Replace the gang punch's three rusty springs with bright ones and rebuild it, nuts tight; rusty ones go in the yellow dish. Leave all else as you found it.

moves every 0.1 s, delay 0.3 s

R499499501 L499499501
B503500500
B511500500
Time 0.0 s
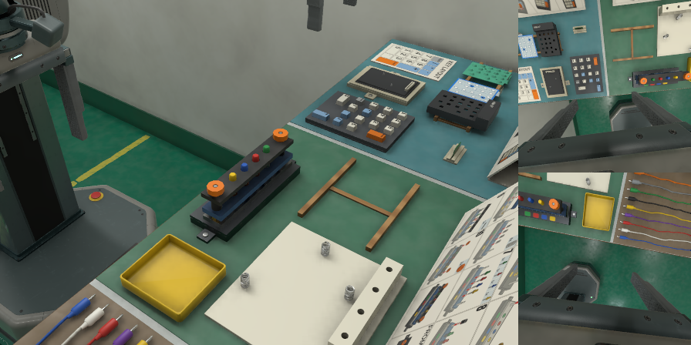C539 R424608389500600500443500418128e346554358 L533591474500600500444500417128e498536551

B521500500
B531500500
B540500500
B547500501
B550500501
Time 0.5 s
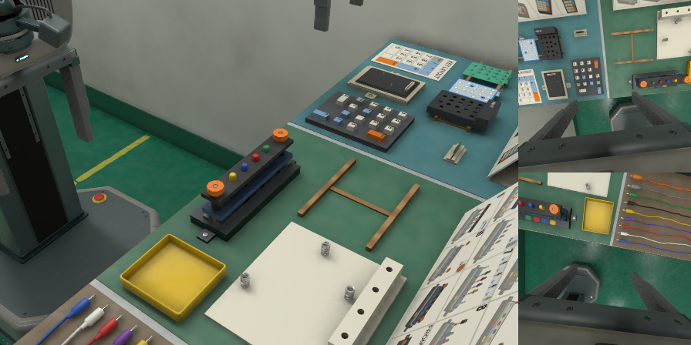C539 R432608383500600500443500418128e352554354 L541591469500600500444500417128e505537546

B551500500
B550500500
B546500500
B539500500
B531500500
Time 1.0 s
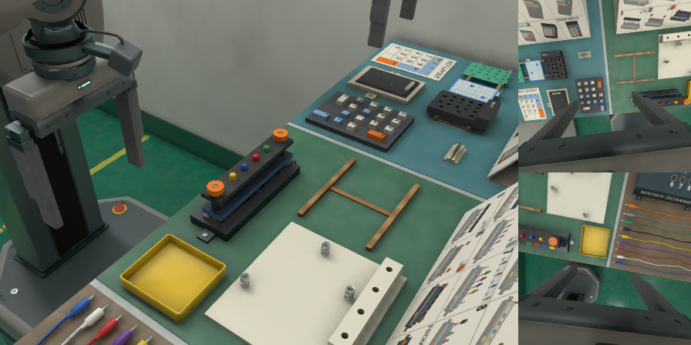C539 R454608369500600500444500417128e373554339 L563591454500600500444500417128e526536532

B522500501
B511500501
hold
hold
hold
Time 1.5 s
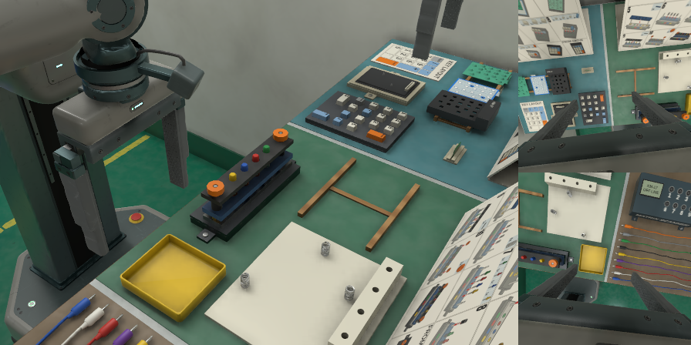C539 R464608362500600501444500417128e385554331 L573591447500600500444500417128e538536525

hold
hold
hold
hold
hold
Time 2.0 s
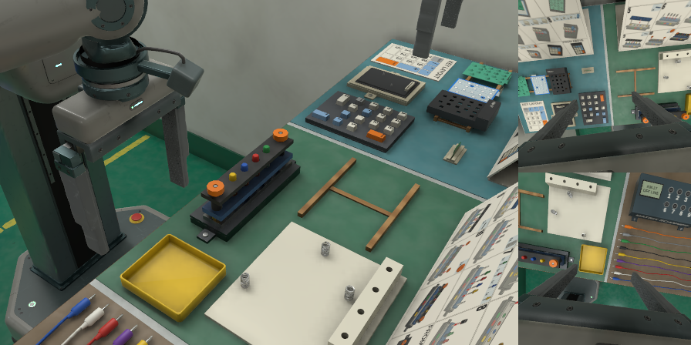C539 R463608362500600500444500417128e386554331 L573591448500600500444500417128e538536524

hold
hold
R502501506500507500460 L494502500500498500460
R505504514500515500460 L486506499500496500460
R510508527500521500460 L472512498500494500460
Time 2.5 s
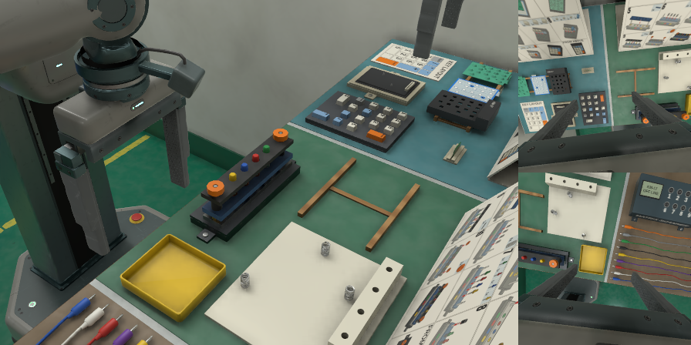C539 R463608362500600500443500417123e386554331 L573591448500600500444500417125e538536524

R515512540500523500460 L459518496500493500460
R520516551500524500470e541494511 L448524495500493500476
R523519559500524500500 L441528494500493500500
R525521562500524500500 L437530493500493501500
R525521563500524500500 L435531492499493501500e501502499
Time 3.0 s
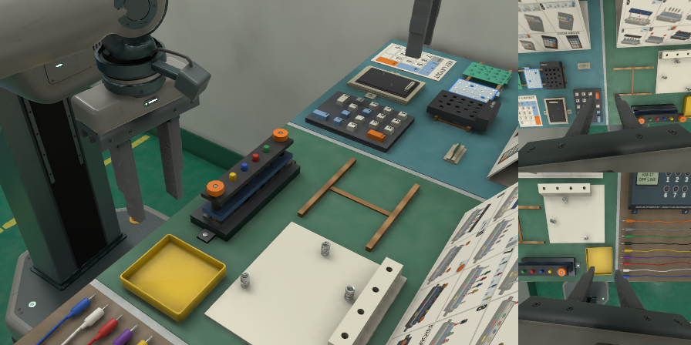C539 R469612375500600500422500437046e394553333 L560598446501600501451501413046e538537528

R524522561500524499500 L434531492499493501500e500500495
R522523556501524499500 L433531492499493501500
R516526542501524499500 L433531493500493501500
R510527528501524499500 L434531492500493501500
R505523514501524500500e515508506 L436532492500493501500
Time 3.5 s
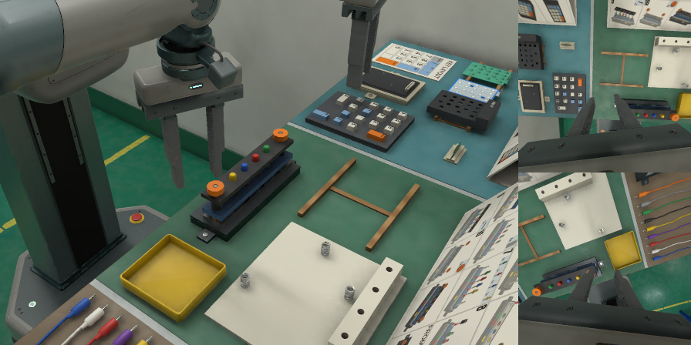C539 R479621398499600500406499466046e416551341 L534610443501600500460500408046e538536528

R501516506500523500500 L441532492500493501500
R500508502500516499500 L454532495500493501500
R499503501500509499500 L470531497500493501500e501509482
L484526499500493501500
L493518500499494501500
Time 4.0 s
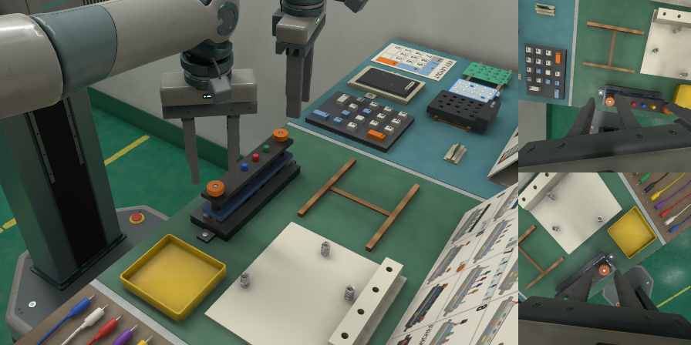C539 R481629403499600500400499494046e423553344 L513622441501600500468501405046e538537520

L497509500499496500500
hold
L499500501500499500500
hold
hold
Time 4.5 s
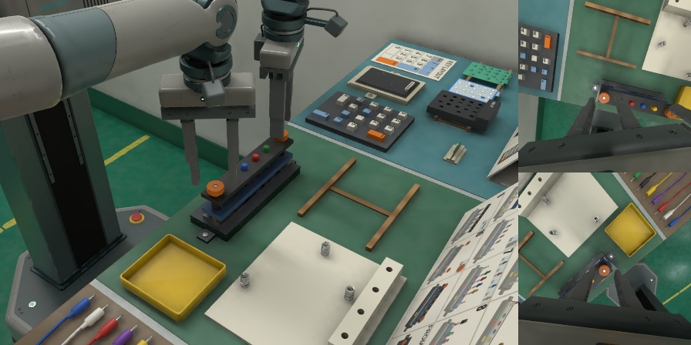C539 R482629404500600500400500496046e422553343 L509629440500600500475500403046e538540517

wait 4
R499499501 L499499501
hold
hold
R499499501500522500500
R499499501500545500500e500492502
R499499501500563500500 L499499501
R499499500500570500500
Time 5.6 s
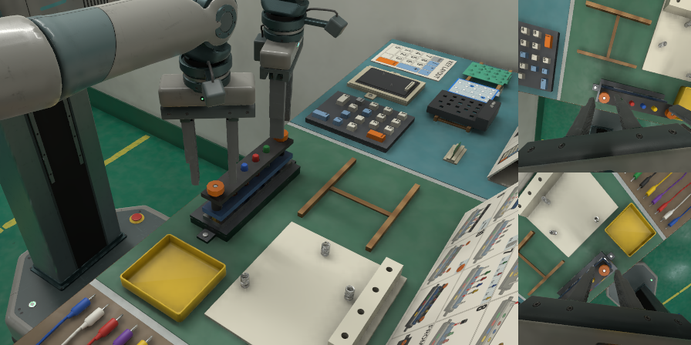C539 R482629404500600500400500500046e422553343 L509629440500600500476500403046e538540517

R499499500500571500500e500488504
R499499500500569500496 L499499501500499500496
R499501501500557500500 L499502501500494500500
R499504501500543500500 L500506501500488500500
R500507501500531500500 L500510501500483500500
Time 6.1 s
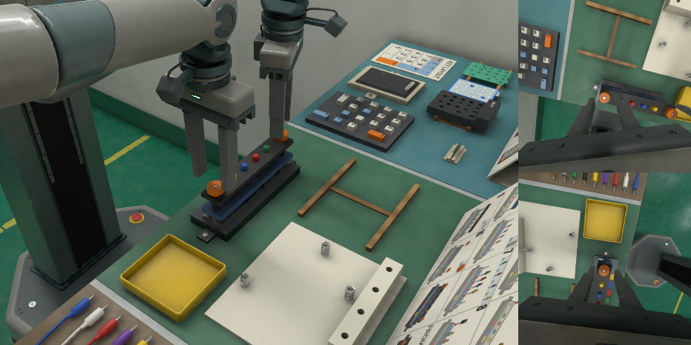C539 R482629403500600500439500579042e422548345 L509629440500600500476500403042e538540517

R500508501500526500500 L500513501500482500500
R500508501500524500500 L499512500500485500500
R499508501500522500500e503500502 L499510501
R499509501500517500500 L499506501
R499508501500512500500
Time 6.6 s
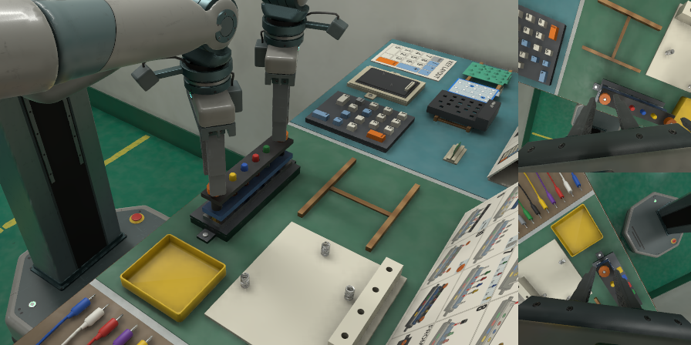C539 R482632404500600500485499599042e423548345 L509633441500600500495500400042e538541516

R499506501
hold
hold
R499499500500500500460 L499499500500499500460
R499499500500500500460 L499499500500499500460
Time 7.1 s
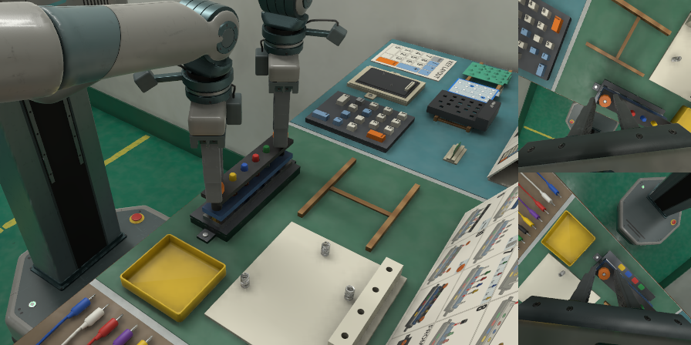C539 R482635404500600501501499600042e423548345 L509635441500600500499500400042e539542516

R499499500500500500460 L499499500500500500463
hold
R500499501500496500500
R500499501500477500500
R500499501500454499500
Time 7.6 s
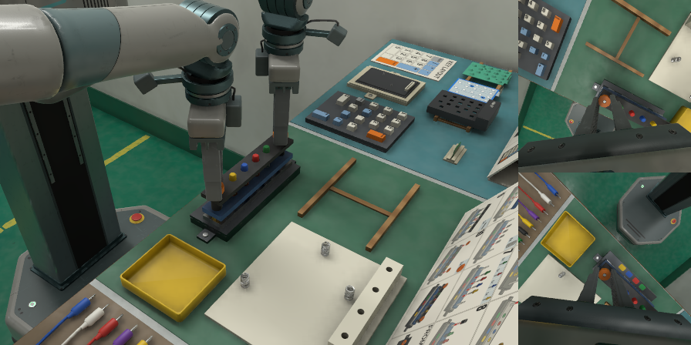C539 R482635404499600501501499600026e423548345 L509635440500600500499500400026e539542516

R500499501500436499500e501511497
R500499502500428499500 L499499501500498500500
R500499502500425499500 L499499501500490500500
R499499502500424499500 L499499501500477499500e498495498
R499499502500424499500e501512497 L499499501500458499500e495490497
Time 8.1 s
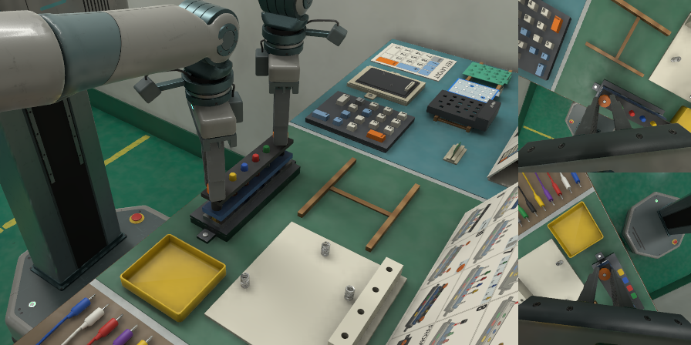C539 R482635403499600500447499584026e423551345 L509635440500600500499500400026e539542516

R499499502500424499500 L499499501500442499500
R499499502501424500500 L499499501500432500500e493484495
R499499502501424500500 L499499502500427500500
R499499502501424500500e501511498 L499499502500425500500
R498499502501424500500 L499499502500425500500
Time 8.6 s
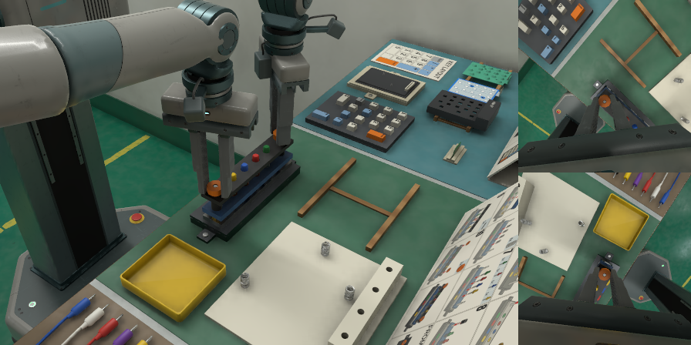C539 R482635403500600500400500497026e423555344 L509635440500600500553500415026e537538515

R498499502501424500500 L499499502500425500500e490482493
R498499502500424500500 L499499502500425500500
R498499502500424500500e501509499 L499499502501424500500
R498499502500424500500 L499499502501424500500e486479490
R498499502500425500500 L498499502501424500500
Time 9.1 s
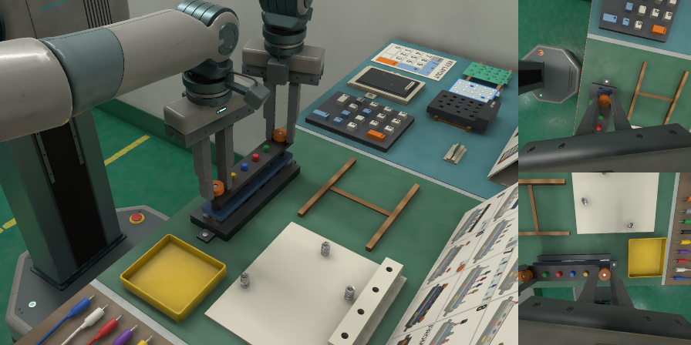C539 R482635403500600500452500412026e424559343 L509635440500600500600500502026e533530513

R498499502500429500500 L498499502501425500500
R498499501500448500500 L498499502501425500500
L498499502501425500500e480476485
R498499501 L498499502501424500500
L498499502501424500500
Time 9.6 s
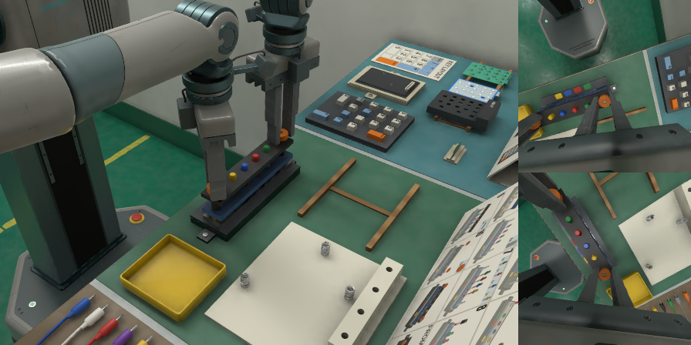C539 R482635404500600500546500411026e424562342 L510635440500600500549500587026e527521510

L498499502501424500500
L498499501501429500500
L498499501501448500500
L498499501501470500500
hold
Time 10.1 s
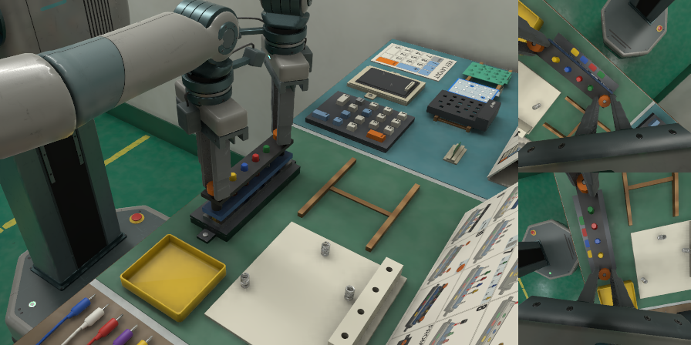C539 R482635404500600500555500416026e424563342 L510635441500600500450500586026e517510504

hold
hold
hold
R498499501500500500512 L498499501500500500512
hold
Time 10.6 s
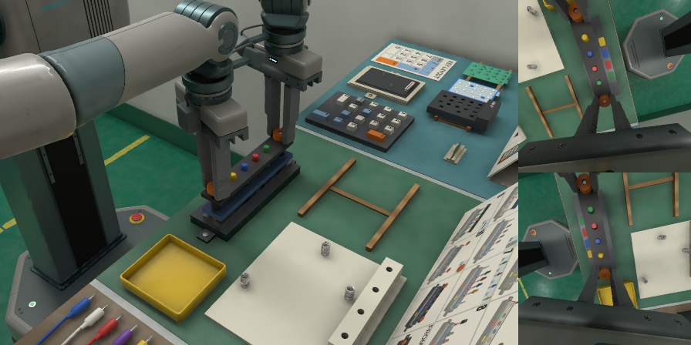C539 R482635404500600500555500416026e424563342 L510635441500600500429500570026e514508502

hold
hold
L499500501500513501500e517515507
L498500501500535501500e540538523
L499500501500556500500e557562534
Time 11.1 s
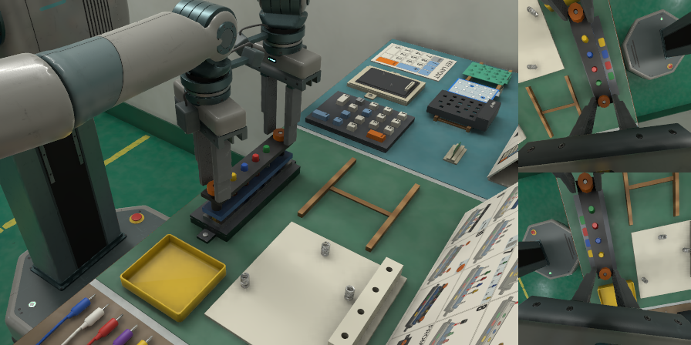C539 R482635404500600500555500416038e424563342 L509635441500600500429500570038e514508502

L502500501499568500500e553564532
R500499501500507501500 L503499501499573500500
R499499501500519500500 L502498500499575500500
R498499500500536500500e501494502 L499499500500575499500
R498499500500553500500 L499499500500575499500
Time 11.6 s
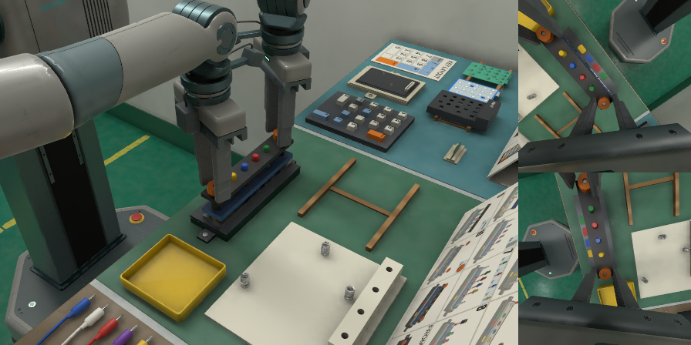C539 R482635404500600500555500416038e424563342 L509635441499600500480499598038e530525512

R499499500500565500500 L499500501500575500500
R500499501500572500500 L499499501500575500500e510521505
R500499501500575500500 L500500501500575501500
R499499501500575500500e501491502 L499499501500575500500e508518504
R499499500500575500500 L499499500500575500500
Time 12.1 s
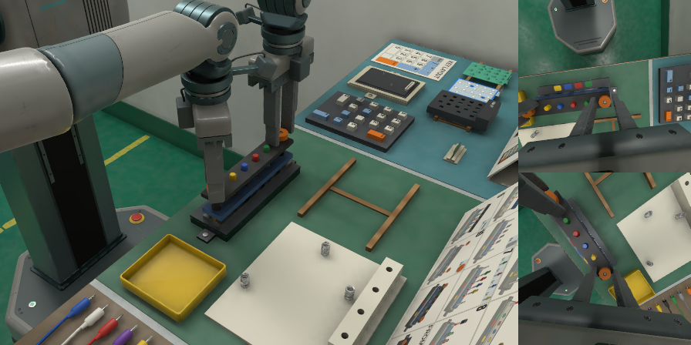C539 R482635404500600500488500401038e424560342 L509635441500600501581500559038e536535514

R499499500500575500500 L499499500500575500500e507516503
R499499501500576500500 L499499500500576501500
R499499501500576500500e500491502 L500500501500576501500e506516503
R499499501500576500500 L499500501500576500500
R499499501500575500500e499488502 L499499501500575500500
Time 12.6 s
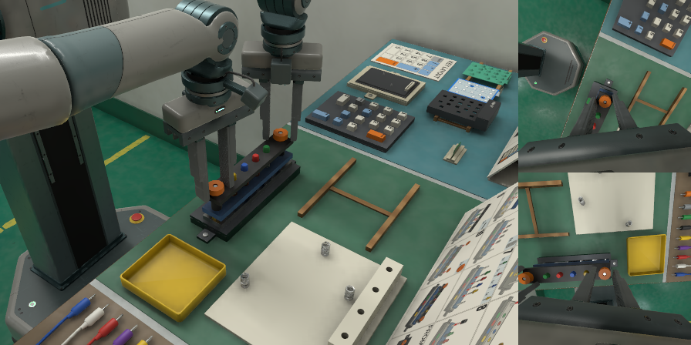C539 R482635404500600500408500461038e424557343 L509635441500600500592500460038e538542516

R499499501500575500500 L499499501500575500500
R499499500500575500500 L499499500500575500500e505514501
R500499500500575500500 L499500500500575500500
R499500500500575500500 L500499500500575500500
R499499501500575500500e500489504 L499500501500575500500e504513501
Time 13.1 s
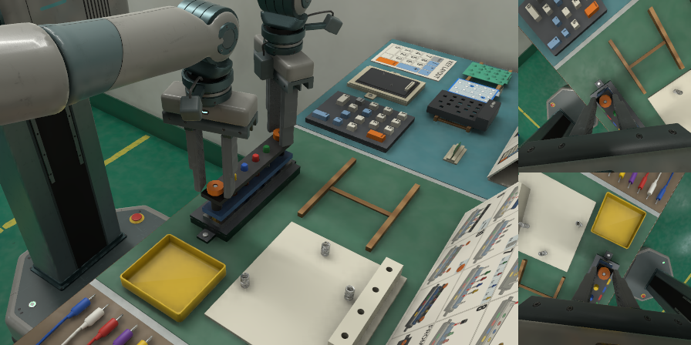C539 R482635404499600500420499560038e423552344 L509635441500600500512500401038e541548517

R499499501500576500500 L499499501500575500500
R499499501499576500500 L499499501500576500500
R499499501499576500500e501487505 L499499500500576500500e503512500
R500499500499575500500 L500499500500570500500
R500499500500575500500 L500499500500560500500
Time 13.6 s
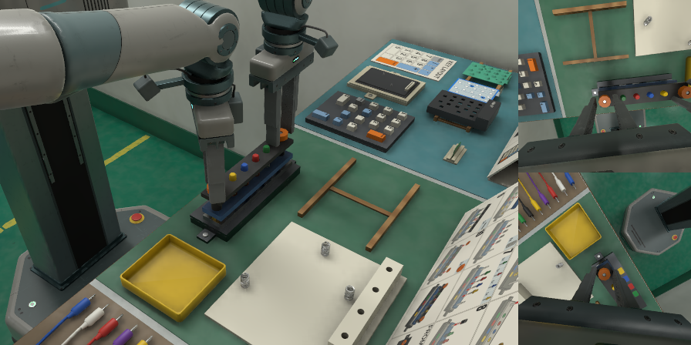C539 R482635404499600501501499600038e423548345 L509635441500600500427500432038e542553518

R499499500500575500500e501487506 L499499501500544500500
R499499500500575500500 L499500501
R499499501500575500500
R499499501499576500500
R499499501500563500500e502487507 L499499500500501500500
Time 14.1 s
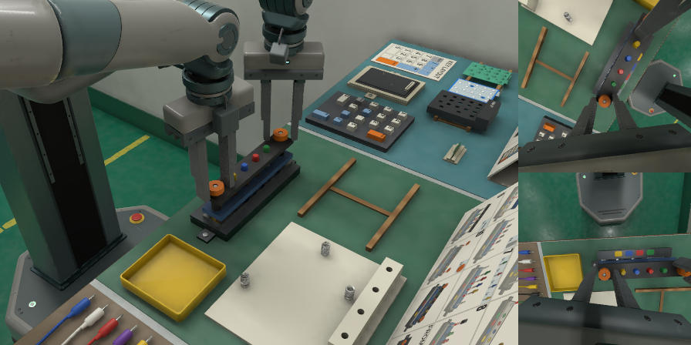C539 R482635404500600501591500541038e423542348 L509635441500600500401500512038e543556518

R499499500500541500500
hold
hold
R499499500500502500462 L499499501500500500462
hold
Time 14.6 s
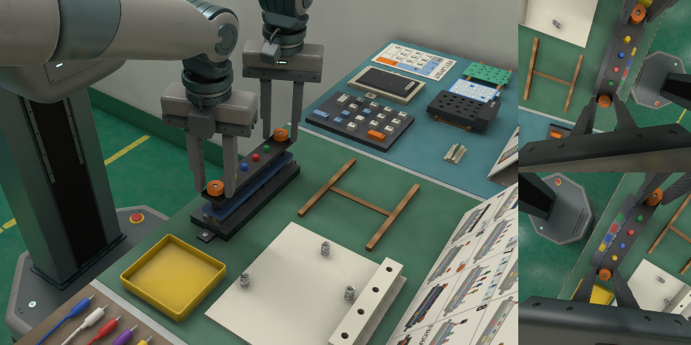C539 R482635404500600501594500466038e423537350 L509635441500600500401500515038e543556518

L499499501
hold
R499499501499487500500
R499499501500465500500
R499499501500444500500
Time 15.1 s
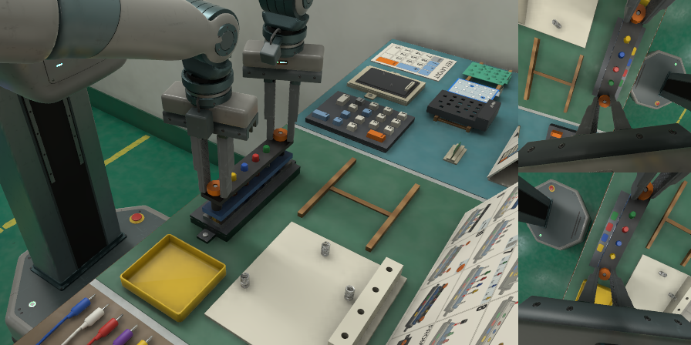C539 R482635404500600501593500465025e423537350 L509635441500600500401500515025e543556518

R499499501500431500500
R499499501500427500500e501516494 L498499501500493500500
R499499501500425500500 L498499501500481500500e499496499
R499499501500425500500 L498499501500464500500
R499499501500425500500 L499499501500447500500
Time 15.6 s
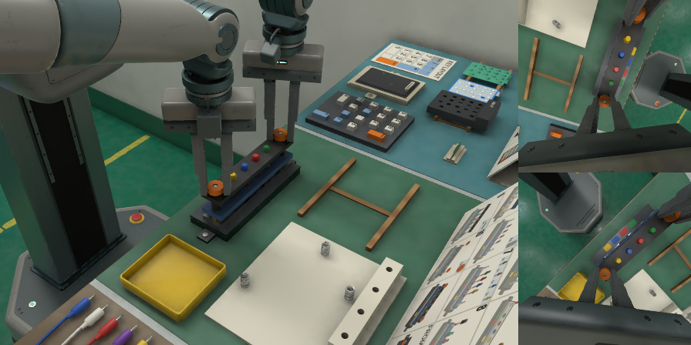C539 R482635404500600500597500522025e423542348 L509635441500600500401500515025e543556518

R499499501500425500500e501515495 L499499501500434500500e498491498
R499499501500424500500 L499499501500427500500
R499499501500424500500 L499499501500425500500
R499499501500424500500e500514496 L499499501500425500500e497489497
R499499501501425500500 L499499501500425500500
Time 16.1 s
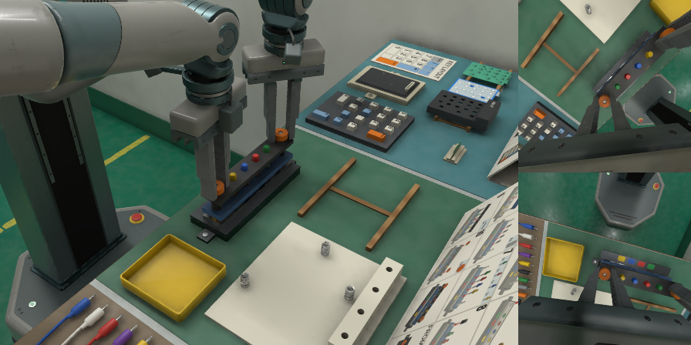C539 R482635404500600500531500595025e423547346 L509635441500600500410500456025e542553518

R499499501501425500500 L499499501500425500500
R499499501501425500500e500512497 L499499501500424500500e496488497
R499499502501424500500 L499499501500424500500
R499499502500424500500 L499499501500424500500
R499499502500424500500 L499499501500425500500e495487497
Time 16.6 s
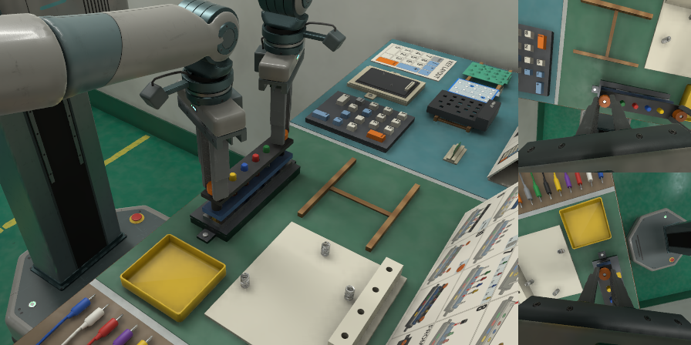C539 R482635403500600500426500567025e423552344 L509635440500600500502500400025e541548517

R499499502500425500500e501511498 L499499502500425500500
R499499502500425500500 L499499502500425500500
R499499502500425500500 L499499502500424500500
R499499502500425500500e501510498 L499499502500424500500e494485495
R498499502500424500500 L499499502500424500500
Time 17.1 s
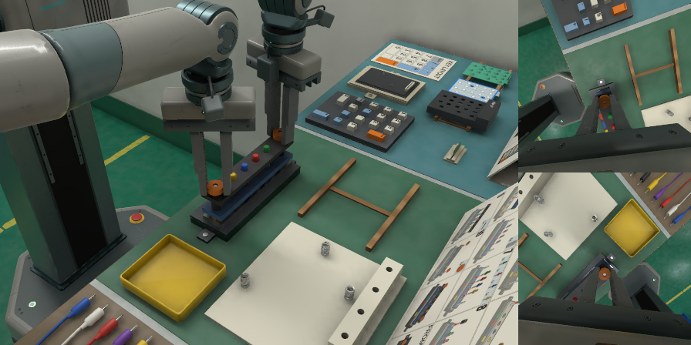C539 R482635403500600500402500479025e423556343 L509635440500600500582500443025e539542516

R498499502500424500500 L499499502500425501500
R498499501500424500500 L498499502500425501500e492484494
R498499501500425500500 L498499502500425501500
R499499501500430500500e502508500 L498499502500425500500
R499499501500440500500 L498499502500424500500
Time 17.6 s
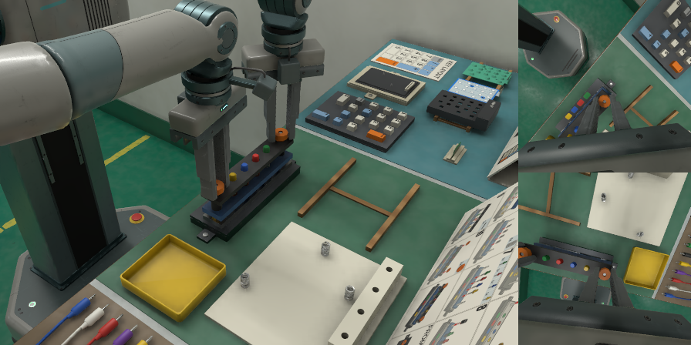C539 R482635403500600500479500402025e424560342 L509635440500600500586500551025e536536515

R499499501500456500500 L498499502500424500500e489482492
R499499501500474500500 L498499502500424500500
L498499501500425500500e486479490
L498499501500425500500
L498499501500437500500
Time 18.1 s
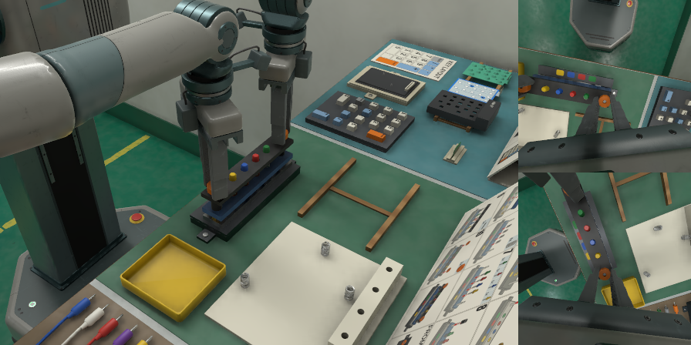C539 R482635404500600501552500415025e424562342 L510635440500600500498500600025e532528513

L498499501500459500500
hold
hold
hold
hold
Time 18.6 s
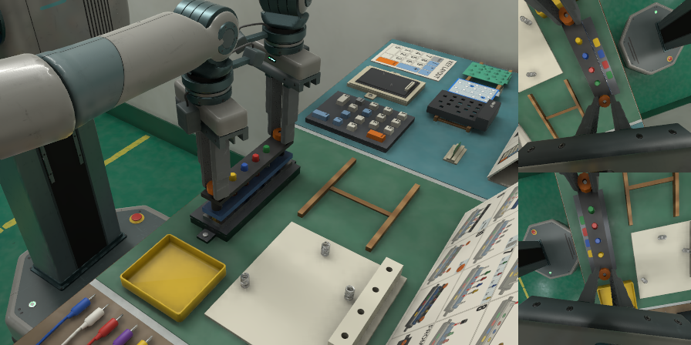C539 R482635404500600500555500417025e424563342 L510635441500600500430500571025e527521510

R498499501500500500513 L498499501500500500513
hold
hold
hold
R500499501 L500499500500504500500
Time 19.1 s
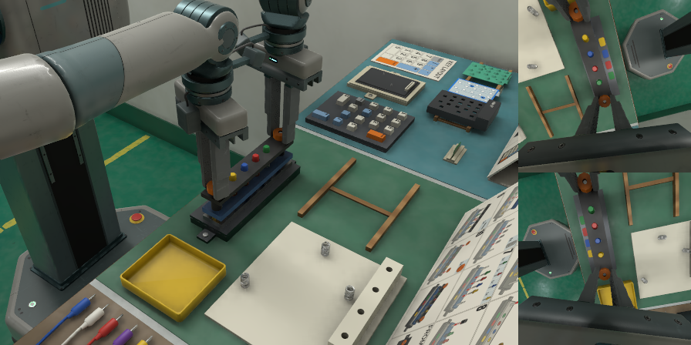C539 R482635404500600501555500417038e424563342 L509635441500600500429500570038e527521510

L500499500500524500500
L499499501500546500500
L499500501500564500500e514521507
R500499501500502500500 L499499501500571500500
R499499501500513500500 L499499501500574500500
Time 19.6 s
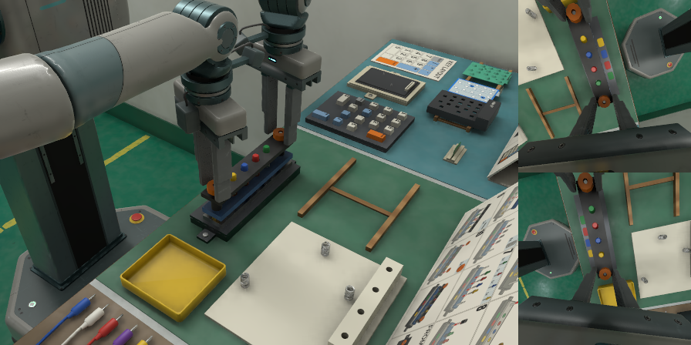C539 R482635404500600501555501417038e424563342 L509634441500600500444500583038e528523511

R499499500500527500500 L499499500500575500500
R499499500500546500500e501494501 L500500501500575500500e512523505
R499499500500560500500 L500500501500575500500
R499499501500569500500 L500499501500575500500
R499499501500573500500e501492502 L499499501500576500500e510521505
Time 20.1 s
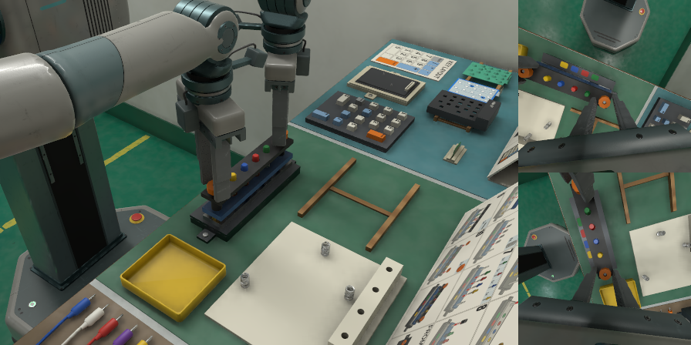C539 R482635404500600501534501406038e423562342 L509635441500600500540500591038e534531514

R500500501500575500500 L499499500500576501500
R500499501500576500500 L499500500500575501500e508518503
R500499500500576500500 L499500500500575500500
R499499500500575500500e500491502 L500499500499575500500
R499499501500575500500 L499499501500575500500
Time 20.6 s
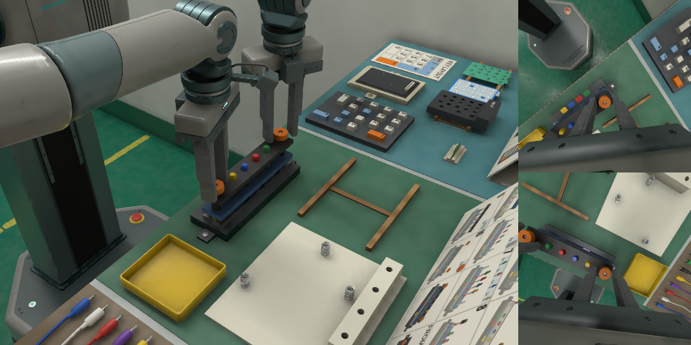C539 R482635404500600500440500420038e424559343 L509635441500600501599500511038e537539515

R499499501500575500500e500489503 L499499501500575500500e506515502
R499499501500576500500 L499499501500575500500
R499499500500576500500 L499500501500576500500
R499499500500575500500e500490502 L499499500500576500500e504514501
R499499500500575500500 L499500500500576500500
